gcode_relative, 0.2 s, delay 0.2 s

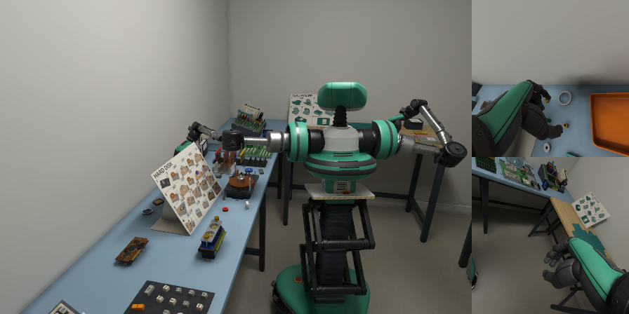R 330 -401 225, 1 1 -100, 87 49 1, 12, tips 15 34 124, 24 61 125, 6 61 125, -10 40 66, -21 40 59. L 278 808 98, 0 -1 -100, 43 -90 1, 41, tips 15 -8 124, 15 -85 125, 6 -44 74, -10 -40 66, -21 -39 59. Base. Camera -1331 469 762, 93 2 -37, 1 -100 -2

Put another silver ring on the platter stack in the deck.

T1 G91 G1 X0.0 Y0.0 Z0.0 A0.0 B0.0 C0.0 S12.5
T2 G91 G1 X-2.5 Y17.3 Z-18.2 A0.0 B0.0 C0.3 S41.3
